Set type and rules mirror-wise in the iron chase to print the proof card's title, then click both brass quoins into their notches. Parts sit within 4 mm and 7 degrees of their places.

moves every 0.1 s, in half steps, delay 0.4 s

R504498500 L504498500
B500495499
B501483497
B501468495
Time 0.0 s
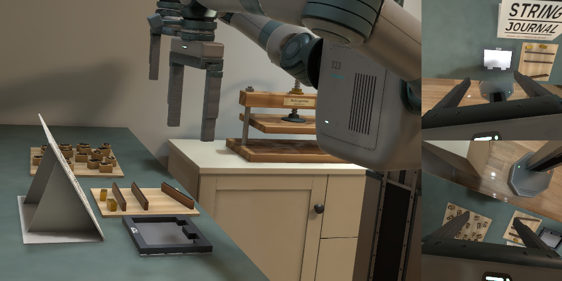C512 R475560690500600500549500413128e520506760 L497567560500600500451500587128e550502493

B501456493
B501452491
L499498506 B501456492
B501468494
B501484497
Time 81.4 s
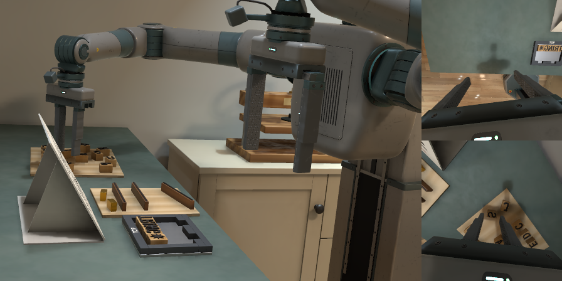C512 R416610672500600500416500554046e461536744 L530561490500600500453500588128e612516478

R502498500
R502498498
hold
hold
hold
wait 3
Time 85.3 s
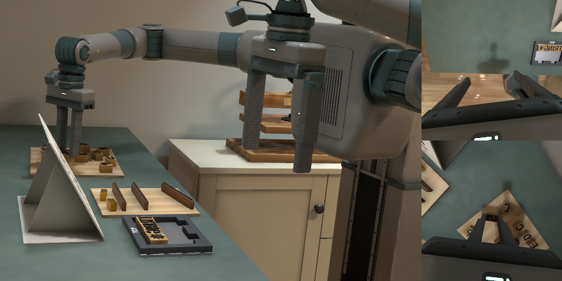C512 R417609670500600500415500553033e461536743 L530561490500600500453500588128e612516478

R606492344500456498500e453498378
R609494340500454500500e457496365
R609496340500454500500e461494352
R609498340498454500500
R609500340498456498500
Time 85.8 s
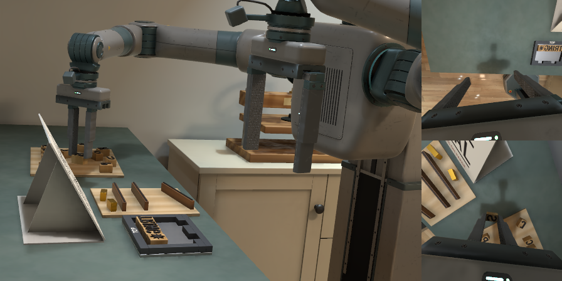C512 R430606650500600500406500535033e455534731 L530561490500600500453500588128e612516478

R609502340498456498500
R609506340498454498500
R607508342498456500500e505504323
R598510358498460500500e516506338
R585510378498466500500
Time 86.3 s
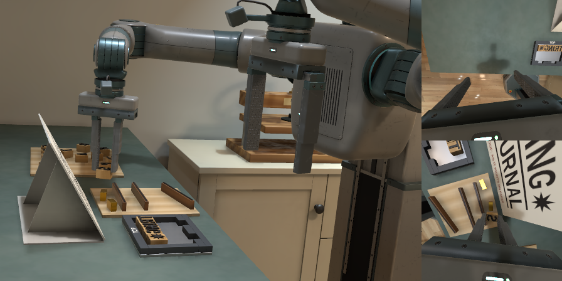C512 R450606618500600501400500505033e448534703 L530561490500600500453500588128e612516478

R565510409498474500500
R545512438498480498500
R525508466
hold
hold
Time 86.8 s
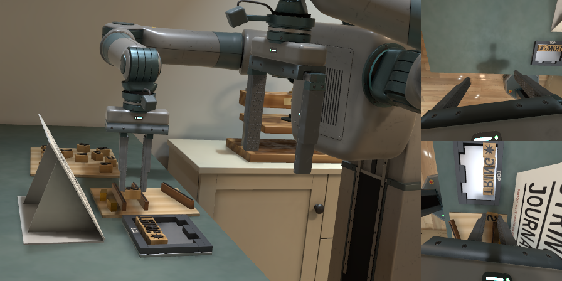C512 R470607589500600501403500477033e448535671 L530561490500600500453500588128e612516478

hold
hold
hold
hold
R501498504
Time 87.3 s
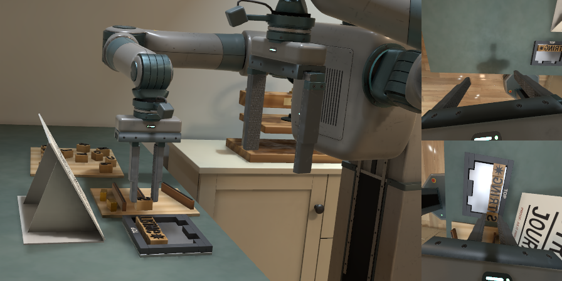C512 R475609581501600500405501469033e450536662 L530561490500600500453500588128e612516478

R501498506
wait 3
R500498502
hold
hold
R500512502500500502500
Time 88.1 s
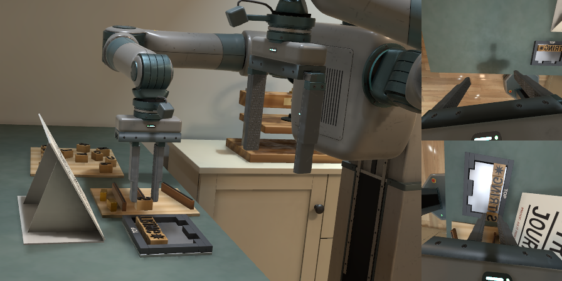C512 R475609581501600500405501469033e450536662 L530561490500600500453500588128e612516478

R500524502
R500528502
R500520502
R503512495
R506504489
R506502489
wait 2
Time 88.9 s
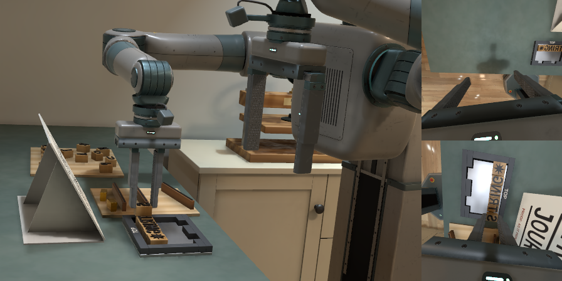C512 R475613581500600500405500469033e451538662 L530561490500600500453500588128e612516478

R501502504
R501506504
R501514504
R500518502
R502518502
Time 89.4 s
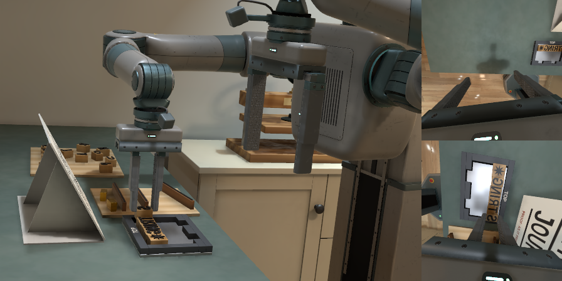C512 R476613579500600500405500469033e451539660 L530561490500600500453500588128e612516478

R502512502
hold
R500502502
hold
hold
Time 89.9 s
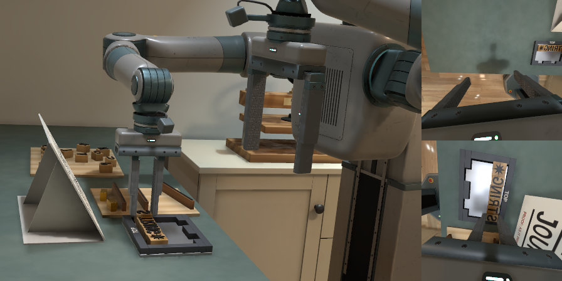C512 R476616579500600500405500469033e451540660 L530561490500600500453500588128e612516478

hold
R501498504500500500510
R501498504500500500505
hold
hold
R502498502
